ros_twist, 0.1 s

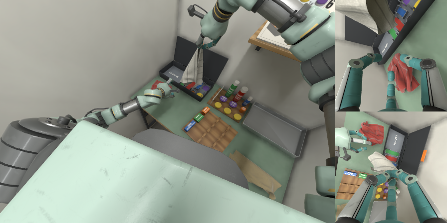R 611 79 1230, 36 27 -89, 83 -53 18, 0, tips 0 -5 148, 6 3 148, -9 7 148. L 564 205 955, 84 -5 -54, -38 -77 -51, 47, tips 0 32 147, 27 -16 147, -28 -16 147. Base. Head 22 60. Camera 89 27 1526, 46 19 -87, 38 -93 0

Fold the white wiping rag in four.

right_twist: {linear: {x: 0.000, y: 0.000, z: 0.000}, angular: {x: 0.00, y: 0.00, z: 0.00}}
right_gripper: {position: 0.045}
right_thumb: {thumb_x: 0.000, thumb_y: 0.000, thumb_z: 0.000}
right_index: {index_x: 0.000, index_y: 0.000, index_z: 0.000}
right_middle: {middle_x: 0.000, middle_y: 0.000, middle_z: 0.000}
left_twist: {linear: {x: -0.074, y: -0.084, z: -0.004}, angular: {x: -0.10, y: -0.27, z: -0.23}}
left_gripper: {position: 0.047}
left_thumb: {thumb_x: 0.000, thumb_y: 0.000, thumb_z: 0.000}
left_index: {index_x: 0.000, index_y: 0.000, index_z: 0.000}
left_middle: {middle_x: 0.000, middle_y: 0.000, middle_z: 0.000}
cmd_vel: {linear: {x: 0.000, y: 0.000}, angular: {z: 0.00}}
head: {pan: 0.00, tilt: 0.00}
